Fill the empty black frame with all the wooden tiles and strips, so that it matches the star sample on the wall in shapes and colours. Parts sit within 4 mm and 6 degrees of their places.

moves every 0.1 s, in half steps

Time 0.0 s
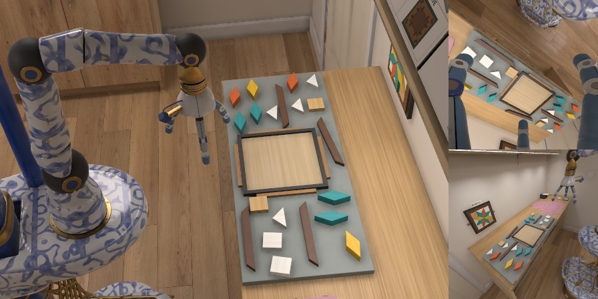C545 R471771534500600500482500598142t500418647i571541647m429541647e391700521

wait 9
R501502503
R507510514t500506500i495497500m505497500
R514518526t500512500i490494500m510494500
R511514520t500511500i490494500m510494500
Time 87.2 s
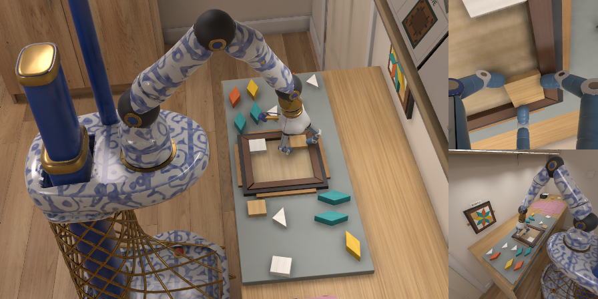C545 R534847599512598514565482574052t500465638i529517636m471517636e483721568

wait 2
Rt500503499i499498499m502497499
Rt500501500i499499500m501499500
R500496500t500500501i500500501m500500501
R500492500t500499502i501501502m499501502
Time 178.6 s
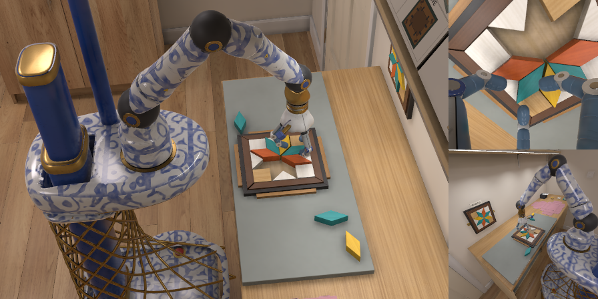C545 R533839584499600496458503591047t500468632i527516633m473516632e480719565

R534498400503524499500
R538500388503526499500m500500501
R539500382501528498500
R539500382501530498500
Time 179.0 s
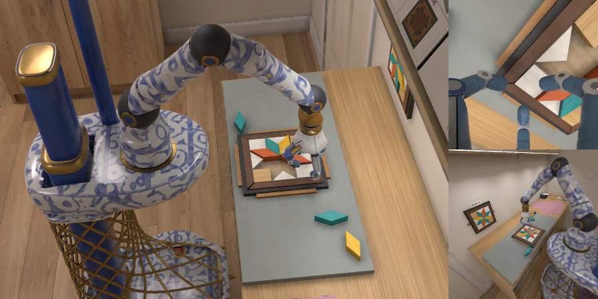C545 R541839562499600498476502597047t500469633i527516633m473516633e481722555

R538504381501530498500
R537508382501528498500
R535514395501526498500
R530520409501522498500
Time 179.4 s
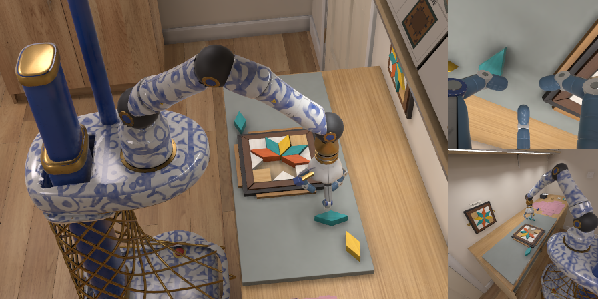C545 R548841538499600500496500600047t500469633i527516633m473516633e483730544

R523522434499516497500
R513518460499510497500
R507510483
R502502494498502499500
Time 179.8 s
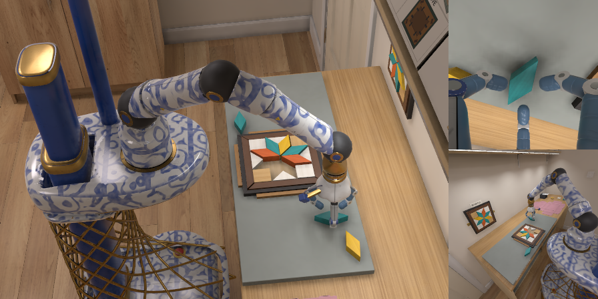C545 R551844528500600500504500600047t500469633i527516633m473516633e485735539

hold
hold
R499506502
R499510502
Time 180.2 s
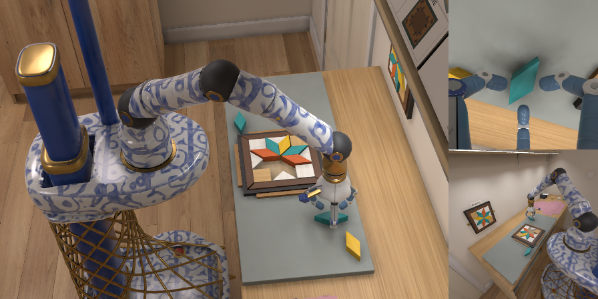C545 R551844528500600500505500600047t500469633i527516633m473516633e486735540

R499512502
R499512502
R500508500
hold
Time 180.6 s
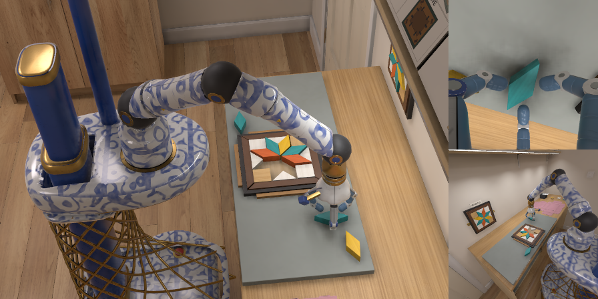C545 R551847528500600500505500600047t500469633i527516633m473516633e486736540

R500500500
hold
Rt500502500i498498500m503498500
Rt500504500i496497500m505497500
hold
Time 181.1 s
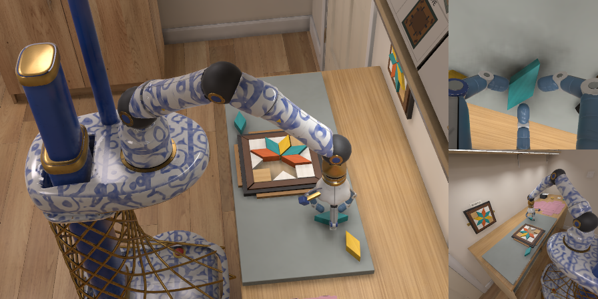C545 R551847528500600500505500600042t500470633i526515633m475515633e486736540

Rt500504500i496498500m505497500
Rt500506500i495498500m505497500
Ri496498500m505497500
Rt500502499i498498499m502498498
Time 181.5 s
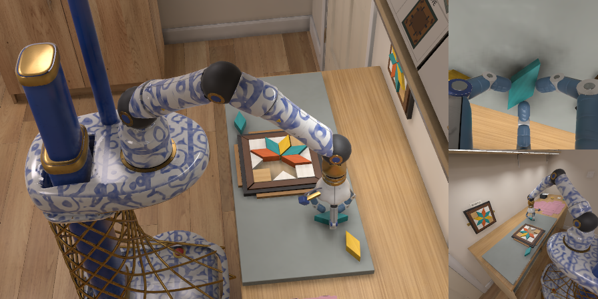C545 R551847528500600499505501600036t500474634i522514634m479513634e486736540

Rt500503497i496496496m505496495
R500500500
R500490500i496497497m504496497
R499478502i498497498
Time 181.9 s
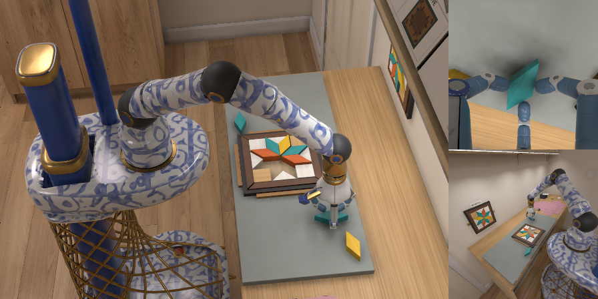C545 R551846528500600500505500600035t500472633i521513632m480513632e486736540

R493466510500508500500
R486456524500518500500
R475454548500532500500
R461460572502548501500i498497499m502496499
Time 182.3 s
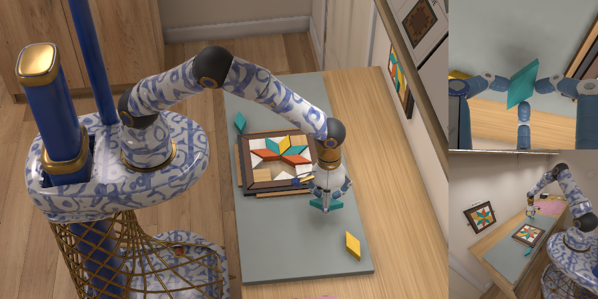C545 R548838534501600499517501598035t500472633i521513632m480513632e482729544

R451476590502560501500
R446488601502568501500
R441498608501572503500
R441502605501572503500
